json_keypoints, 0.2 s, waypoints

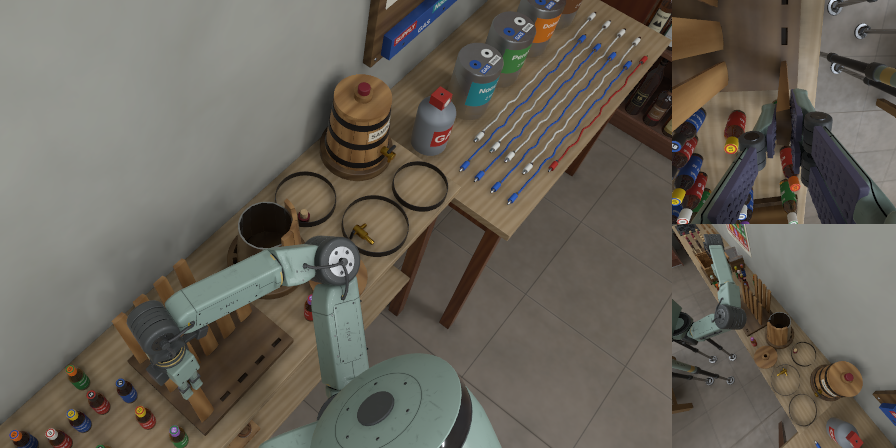R 417 274 179, -13 -7 -99, -85 -51 14, 10. Base. Camera -23 193 1496, 46 -21 -86, -33 -94 6
{"arm": {"points": [432.1, 282.3, 297.6, 429.5, 281.4, 176.7, 404.3, 266.5, 181.0]}, "base": [0.0, 0.0, 0.000]}

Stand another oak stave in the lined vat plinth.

{"arm": {"points": [431.5, 281.5, 305.1, 424.8, 278.2, 184.9, 407.8, 268.0, 187.8]}, "base": [0.0, -0.2, 0.000]}
